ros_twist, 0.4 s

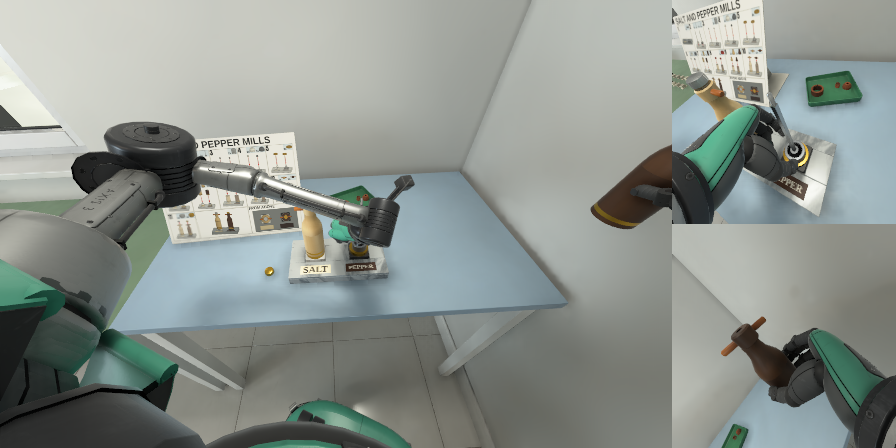R 486 -268 353, 68 68 -28, 71 -70 4, 47, tips 15 14 124, 21 75 125, 4 75 125, -13 73 121, -28 90 109. L 491 131 106, 35 -14 -93, -37 -93 0, 27, tips 15 -18 125, 15 -75 125, 6 -44 64, -10 -43 56, -22 -42 51. Base. Head 21 40. Camera 113 31 529, 66 28 -70, 36 -93 -3

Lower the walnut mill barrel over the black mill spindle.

right_twist: {linear: {x: 0.001, y: 0.000, z: -0.001}, angular: {x: -0.12, y: 0.06, z: 0.00}}
right_gripper: {position: 0.032}
right_thumb: {thumb_x: 0.000, thumb_y: 0.000, thumb_z: 0.000}
right_index: {index_x: 0.000, index_y: 0.000, index_z: 0.000}
right_middle: {middle_x: 0.000, middle_y: 0.000, middle_z: 0.000}
right_ring: {ring_x: 0.000, ring_y: 0.000, ring_z: 0.000}
right_little: {little_x: 0.000, little_y: 0.000, little_z: 0.000}
left_twist: {linear: {x: -0.199, y: -0.029, z: 0.024}, angular: {x: 0.02, y: 0.05, z: -0.05}}
left_gripper: {position: 0.032}
left_thumb: {thumb_x: 0.000, thumb_y: 0.000, thumb_z: 0.000}
left_index: {index_x: 0.000, index_y: 0.000, index_z: 0.000}
left_middle: {middle_x: 0.000, middle_y: 0.001, middle_z: 0.018}
left_ring: {ring_x: 0.000, ring_y: 0.003, ring_z: 0.011}
left_little: {little_x: 0.001, little_y: 0.006, little_z: 0.015}
cmd_vel: {linear: {x: 0.000, y: 0.000}, angular: {z: 0.000}}
head: {pan: 0.00, tilt: 0.00}
